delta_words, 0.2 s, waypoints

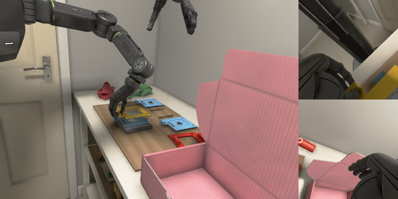R 51 -9 520, 0 100 0, 100 0 -5, 81, tips 13 -10 103, 18 89 104, 3 90 105, -11 90 102, -24 88 86. L -99 317 737, 6 100 3, 91 -6 40, 6, tips 15 -33 104, 19 -52 103, 2 -51 104, -11 -62 102, -23 -64 92. Base. Camera 1262, 2 33 95, 100 -7 0

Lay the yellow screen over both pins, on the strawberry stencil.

R right 0 L left 1 down 7 away 1 tipaway 1 cw 1 close 6t501482492i499509497m501507497r500500500l500500500 B500500500
